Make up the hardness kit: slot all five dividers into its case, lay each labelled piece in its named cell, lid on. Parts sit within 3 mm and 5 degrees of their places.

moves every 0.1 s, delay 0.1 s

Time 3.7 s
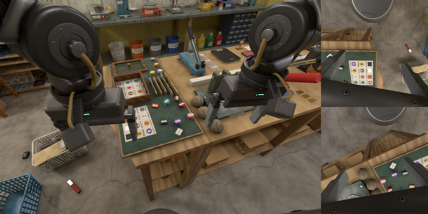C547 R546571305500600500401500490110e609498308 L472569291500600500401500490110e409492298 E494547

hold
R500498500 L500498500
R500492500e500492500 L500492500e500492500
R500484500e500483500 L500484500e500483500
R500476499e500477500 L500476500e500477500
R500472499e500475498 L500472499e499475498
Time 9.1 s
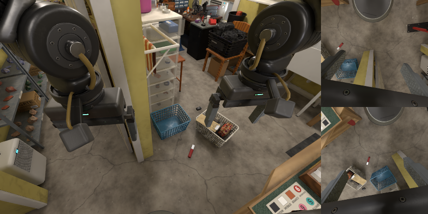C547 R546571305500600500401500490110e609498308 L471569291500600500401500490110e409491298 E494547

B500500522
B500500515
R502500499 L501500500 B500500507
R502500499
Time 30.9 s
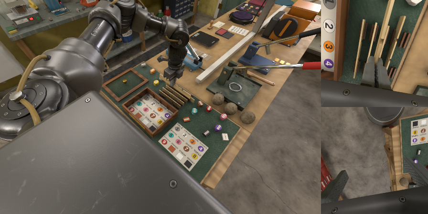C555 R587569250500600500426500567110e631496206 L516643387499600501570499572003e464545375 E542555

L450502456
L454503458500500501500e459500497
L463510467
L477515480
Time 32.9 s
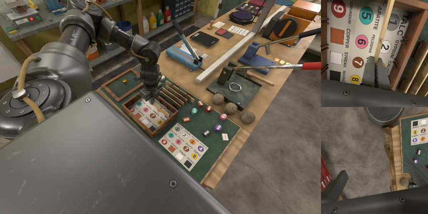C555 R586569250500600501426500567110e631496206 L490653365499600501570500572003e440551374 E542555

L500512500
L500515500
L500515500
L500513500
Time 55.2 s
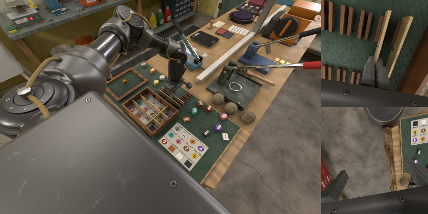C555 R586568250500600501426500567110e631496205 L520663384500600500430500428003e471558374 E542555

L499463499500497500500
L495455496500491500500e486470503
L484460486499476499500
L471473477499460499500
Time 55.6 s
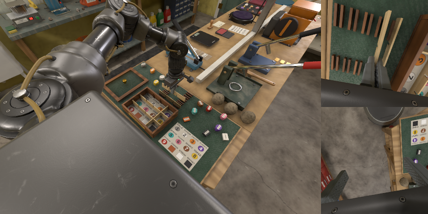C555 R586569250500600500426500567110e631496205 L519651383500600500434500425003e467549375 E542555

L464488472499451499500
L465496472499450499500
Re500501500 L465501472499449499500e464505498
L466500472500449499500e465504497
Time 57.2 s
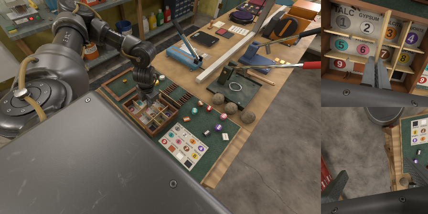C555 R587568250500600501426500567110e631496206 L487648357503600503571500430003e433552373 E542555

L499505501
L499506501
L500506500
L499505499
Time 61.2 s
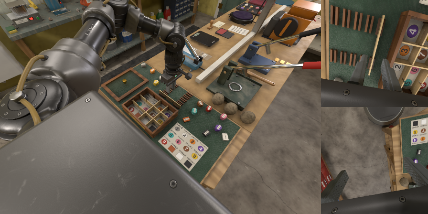C555 R586569250500600500426500567110e631496206 L515643379500600500430500429028e461545375 E542555

L499511499500500500497
L499523499500500500492
L499533500
L499535500
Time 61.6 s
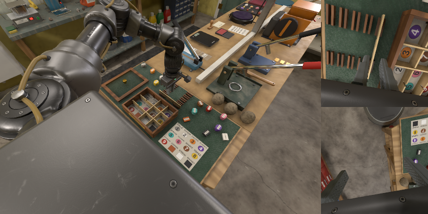C555 R586569250500600501426500567110e631496206 L515649379500600500430500429020e462548375 E542555

L499531500
L499523499
L500518499
L500515500
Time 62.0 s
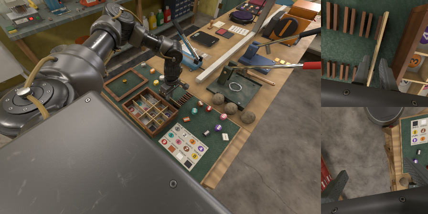C555 R586568250500600501426500567110e631496206 L514660379500600500430500429020e464556375 E542555

L500510500
hold
hold
L500499500500500500480
hold
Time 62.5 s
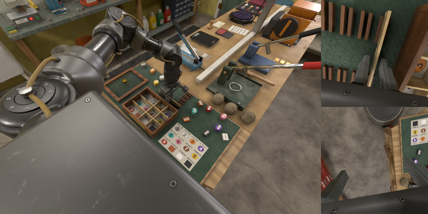C555 R586569250500600500426500567110e631496206 L514664379500600500430500429020e465559374 E542555

hold
hold
hold
hold
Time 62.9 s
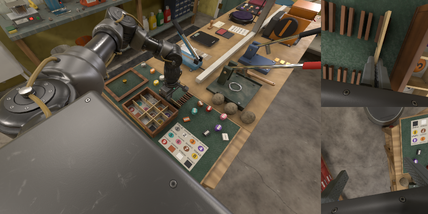C555 R586569250500600501426500567110e631496206 L514664379500600500430500429003e465559375 E542555

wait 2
L499491499
L499479499500499500500
L499464500500497500500e492475502
L495455498500492500500
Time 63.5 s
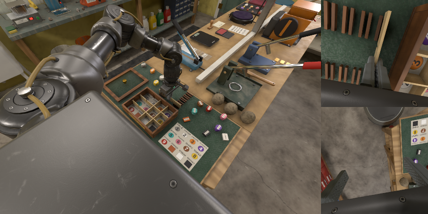C555 R586569250500600500426500567110e631496206 L514660379500600500430500428003e463556375 E542555

L482460494499476500500
L468472490499460499500
L459486488499451499500
L459496489499450499500
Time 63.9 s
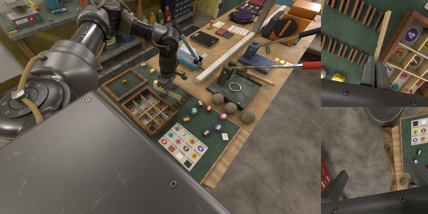C555 R586569250500600501426499567110e631496206 L507645377501600500456501410003e452548376 E542555

L460500489499449499500e457502494
L460501488500449499500e457502492
L459501487500450499500e456502490
L458503487500452499500
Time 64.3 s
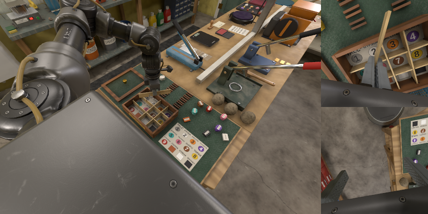C555 R587569250500600500426500567110e632496205 L491644372503600501525500403003e435549373 E542555

L466509490501465499500
L476514493500479500500
L488512497500491501500
hold
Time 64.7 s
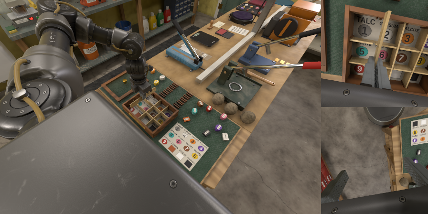C555 R587568250500600501426500567110e632496206 L477647368503600503570500428003e421551369 E542555

hold
L501499500500500500500
hold
L499501500
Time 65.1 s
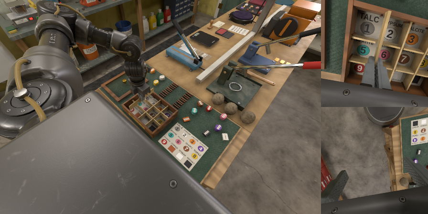C555 R586568250500600501426500567110e631496206 L476648368502600503572501430003e420552368 E542555

L500504500
L500506500
L501506500
L500505500
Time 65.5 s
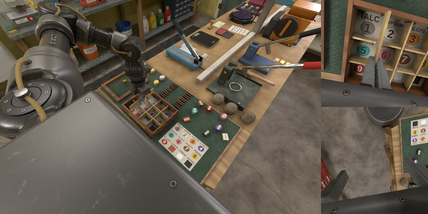C555 R587568250500600500426500567110e631496206 L476649368502600503572500430003e421552368 E542555

L499503499
L498503498
L499505498499500501500
L500507500498500502500
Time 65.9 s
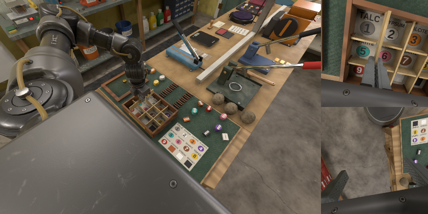C555 R586568250500600501426500567110e631496206 L476651368502600503572500430003e421553368 E542555

L500509500497500502500
L500511501
L501513500
L500515500
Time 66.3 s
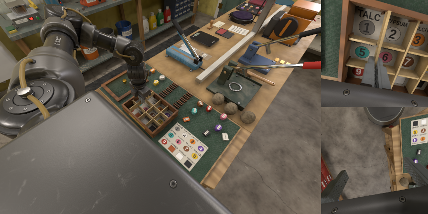C555 R586568250500600500426500567110e631496206 L476654368500600500572500430003e423555369 E542555

L500514500
L500512500
L500509500
L500506500
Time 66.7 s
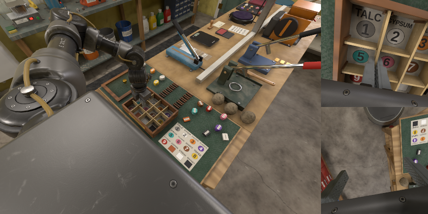C555 R586568250500600501426500567110e631496206 L476660368500600500572500430003e425558369 E542555

L500502500
hold
hold
L500500500500500500517
hold
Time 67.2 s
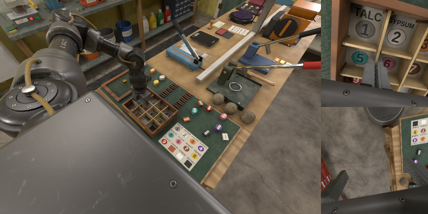C555 R586568250500600501426500567110e631496206 L476662368500600500572500430003e425558370 E542555

hold
hold
L500498500
L500487500
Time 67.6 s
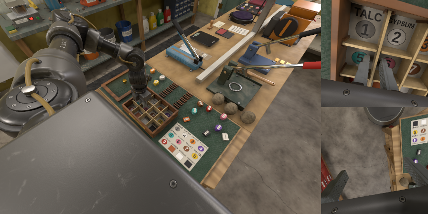C555 R586568250500600500426500567110e631496206 L476662368500600500572500430020e425558369 E542555

L501474502500500500504
L505464512e500480501
L510463525500499501505
L516477539500497501500
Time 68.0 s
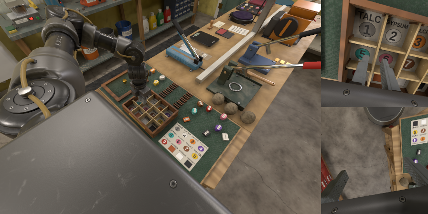C555 R587568250500600500426500567110e631496206 L477653370500600500572500430024e424554369 E542555

L521493550500496500505
L523502556500496500500
L523503557500497500506
L523503557501497500500
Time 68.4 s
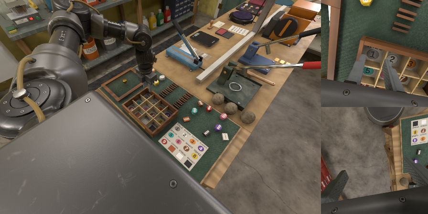C555 R586568250500600501426500567110e631496206 L484647388500600500575500434034e432551372 E542555

L522502553501497500500
L517502543
L512501531501499500500
L506501516501499500500
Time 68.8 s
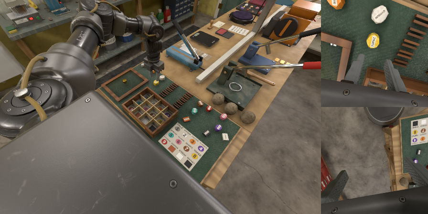C555 R586568250500600501426500567110e631496206 L493648409500600499577500437040e450552375 E542555

L502501506501499500503
hold
hold
hold
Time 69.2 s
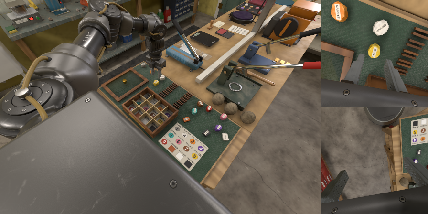C555 R587568250500600501426500567110e631496206 L494648414500600500578500437040e454553375 E542555

L500500500500500500503
L500500500500500500503
hold
hold
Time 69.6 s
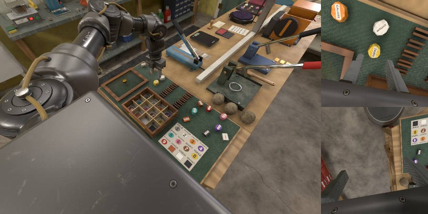C555 R586568250500600500426500567110e631496206 L494648414500600500578500437043e454553375 E542555

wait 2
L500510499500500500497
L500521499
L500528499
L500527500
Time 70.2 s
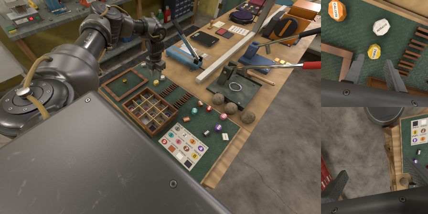C555 R586568250500600501426500567110e631496206 L494652413500600500578500437040e455556375 E542555

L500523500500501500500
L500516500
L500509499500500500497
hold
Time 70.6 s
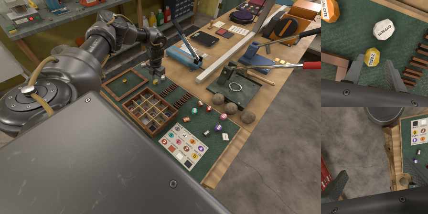C555 R587568250500600501426500567110e631496206 L494661414500600500578501437041e458561375 E542555

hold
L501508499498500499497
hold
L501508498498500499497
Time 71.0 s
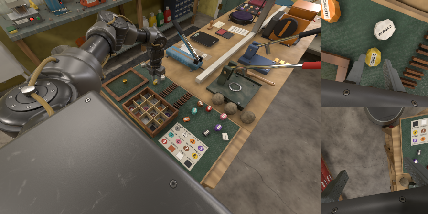C555 R587569250500600501426500567110e631496206 L494661414499600502578502437036e458561375 E542555

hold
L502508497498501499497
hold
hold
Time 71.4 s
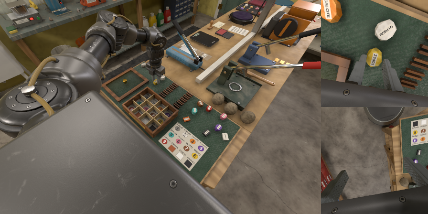C555 R587568250500600501426500567110e631496206 L494661415499600502578502438032e457561375 E542555

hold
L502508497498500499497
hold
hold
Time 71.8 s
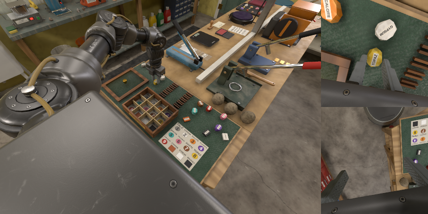C555 R587568250500600501426500567110e632496206 L494661415499600502578502437030e457561375 E542555

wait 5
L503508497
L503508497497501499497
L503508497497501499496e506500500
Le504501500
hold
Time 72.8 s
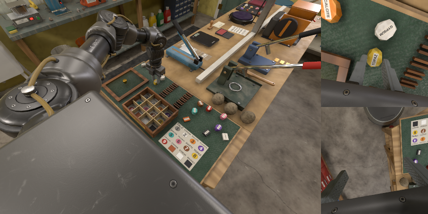C555 R587568250500600501426500567110e632496206 L494661415499600502578502437029e458561375 E542555

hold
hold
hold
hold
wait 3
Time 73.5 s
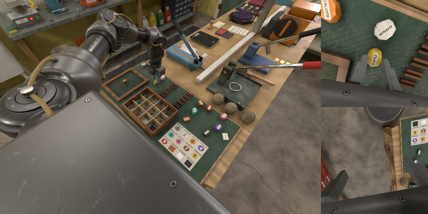C555 R587568250500600501426500567110e631496206 L494660415499600501578502437028e458560375 E542555

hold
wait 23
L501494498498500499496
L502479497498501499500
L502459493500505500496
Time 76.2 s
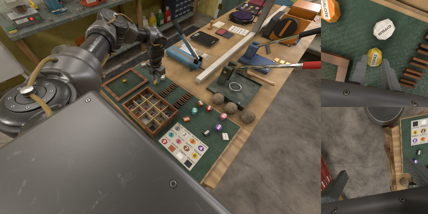C555 R587568250500600501426500567110e631496206 L494660414500600500578501437026e458559375 E542555

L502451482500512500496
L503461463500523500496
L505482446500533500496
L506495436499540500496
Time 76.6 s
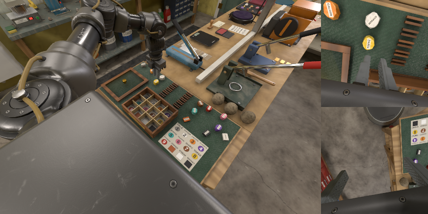C555 R586568250500600500426500567110e631496206 L495644406500600501566500425018e449549375 E542555

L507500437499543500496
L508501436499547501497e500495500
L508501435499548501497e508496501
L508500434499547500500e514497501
